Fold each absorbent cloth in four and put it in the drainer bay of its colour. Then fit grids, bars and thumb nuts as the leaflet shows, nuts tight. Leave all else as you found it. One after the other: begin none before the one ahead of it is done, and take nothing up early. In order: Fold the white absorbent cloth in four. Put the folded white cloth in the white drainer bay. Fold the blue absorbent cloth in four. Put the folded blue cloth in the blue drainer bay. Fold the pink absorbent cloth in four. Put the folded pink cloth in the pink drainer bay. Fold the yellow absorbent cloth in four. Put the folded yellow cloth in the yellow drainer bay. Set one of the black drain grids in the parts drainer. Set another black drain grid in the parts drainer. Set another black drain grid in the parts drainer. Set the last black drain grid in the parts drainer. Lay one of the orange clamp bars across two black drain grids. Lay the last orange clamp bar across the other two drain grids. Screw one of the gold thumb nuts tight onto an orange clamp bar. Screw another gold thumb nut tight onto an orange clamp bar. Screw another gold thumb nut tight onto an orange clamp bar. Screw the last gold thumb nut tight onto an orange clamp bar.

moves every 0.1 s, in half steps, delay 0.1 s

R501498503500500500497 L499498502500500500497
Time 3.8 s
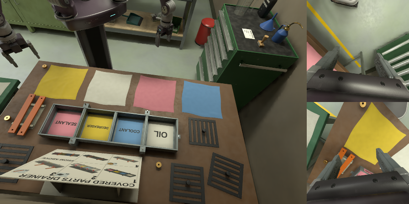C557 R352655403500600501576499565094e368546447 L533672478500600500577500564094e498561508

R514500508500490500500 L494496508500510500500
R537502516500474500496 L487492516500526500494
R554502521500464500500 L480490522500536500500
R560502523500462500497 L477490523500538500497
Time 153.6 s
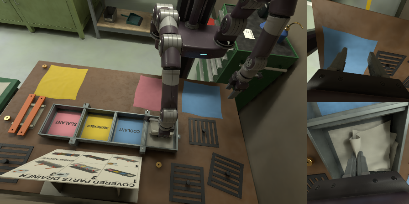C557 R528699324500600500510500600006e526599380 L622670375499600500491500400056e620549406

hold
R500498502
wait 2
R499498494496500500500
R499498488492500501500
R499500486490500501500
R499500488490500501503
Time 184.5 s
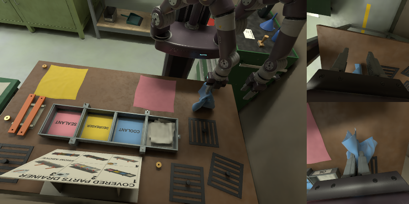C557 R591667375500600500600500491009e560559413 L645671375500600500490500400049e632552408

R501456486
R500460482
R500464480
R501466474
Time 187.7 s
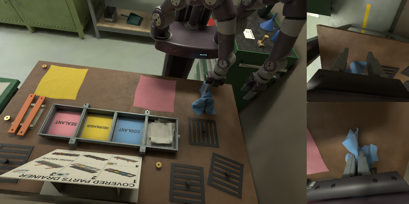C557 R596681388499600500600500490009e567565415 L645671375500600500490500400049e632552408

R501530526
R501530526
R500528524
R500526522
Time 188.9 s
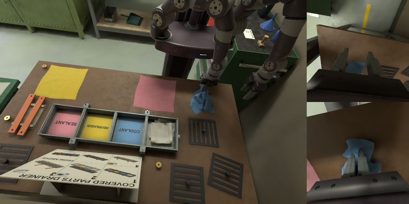C557 R597695399500600500600500490009e574574417 L645671375500600500490500400049e632552408

hold
hold
hold
R498500504500500500514 L498498500500500500503
R498502504500500500528 L498500498
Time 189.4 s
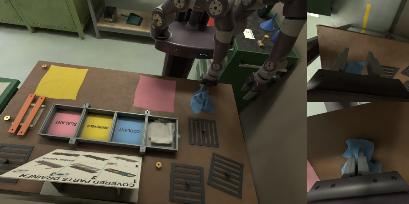C557 R597696399500600500600500490017e575574417 L645671375500600500490500400052e632552408

R498502504 L496500498500500500495
L496500498
R496492502 L496500498
R494482501500500498503 L494502499
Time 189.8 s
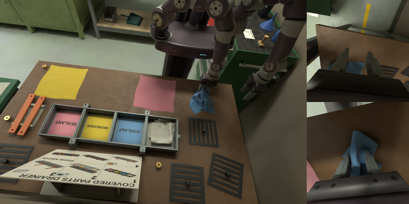C557 R597696399500600500600500490037e575574417 L644671374500600500490500400047e632552407

R492470497 L492502499
R489462495 L492502499
R487462495 L492502499500500500503
R487468493500498502500 L494504499
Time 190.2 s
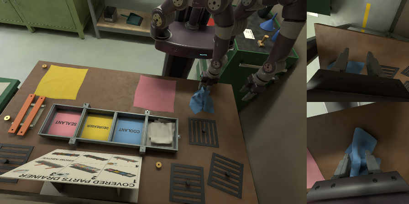C557 R595689398501600500600499490040e571568418 L643672373500600500490500400050e632553406

R487478493500484502500 L494504499500500500495
R485484493500470500505 L492504499
R485486493500462500500 L490502499
R483486494500462500500 L490502499
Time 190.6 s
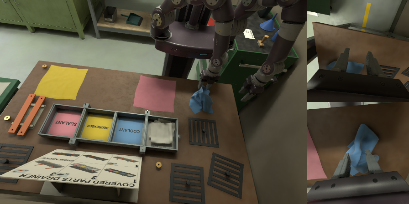C557 R592685396500600500600500509045e568565418 L642673372500600501490501400045e631554404

R483488494500462500497 L490504499
R481490494500462500500 L488506499
R481490492498460502500 L486506499498500500503
R479490492498460502500 L484506502
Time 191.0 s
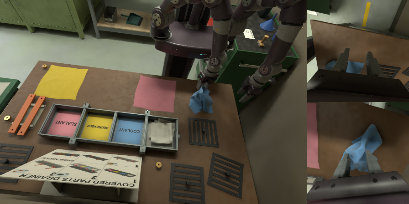C557 R589683394500600500593500536042e565564417 L640675372500600500490500400048e630555403

R479490492500462500500 L484506502500500500496
R477490494500462500500 L482508502
R477492492500462500500 L480508500
R475492490500462500500 L480508500
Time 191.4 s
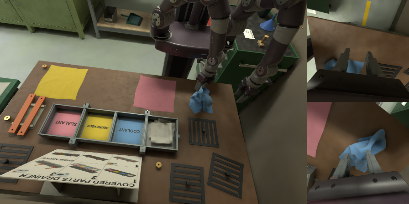C557 R585681392500600500579500561042e562562416 L636677371500600500490500400044e629556402

R475492490498460500500 L480508500
R473492493498462502500 L478508500
R473494493500462502500 L476508502
R471494491500462500500 L474510503500500500503
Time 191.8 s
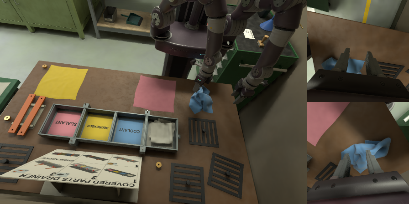C557 R580680390500600500559500581042e559561415 L632679371500600500490500400044e626557400

R471496489500460500500 L474512503
R469496489498460500500 L474512501500500500496
R469496489498462502500 L474510501
R467496489500462502500 L472510501498500500500
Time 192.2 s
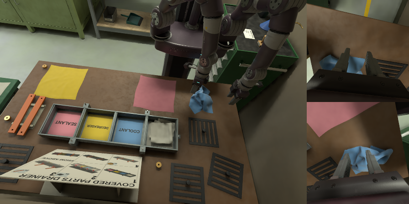C557 R574680387500600500533500594042e555560413 L627682371500600501490501400043e623559398

R467496489500462500500 L470512501
R467498489500464500500 L472512503
R477498494498478500500 L482506502
hold
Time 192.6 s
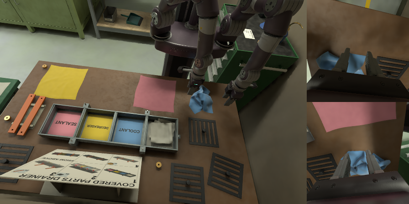C557 R568679385501600500510500599042e551559412 L622684371500600500490500400043e620561396

R500498502500498502500
hold
R500500502500500500500
hold
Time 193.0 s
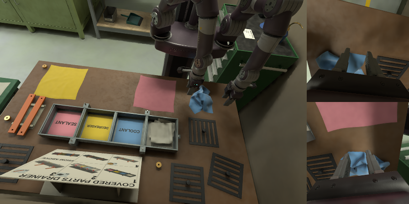C557 R568679385500600500509500600042e551559412 L622684371500600500490500400043e620561396

hold
R511508485500486500503
R523520470500474500497
R529526465500468500500
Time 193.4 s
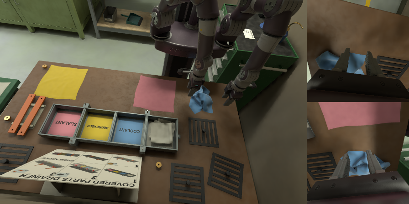C557 R570682382500600501500499600040e553562409 L622684371500600500490500400043e620561396

R529526465498466500500
R525526469498466500500
R521526474498468500500
R520526476498466498500
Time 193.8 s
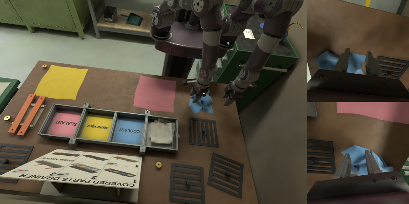C557 R576688375499600501476499597039e557569404 L622684371500600500490500400043e620561396

R520526476498466498496
R516528480500466498500
R515528484500470500500
R511528487498482500500
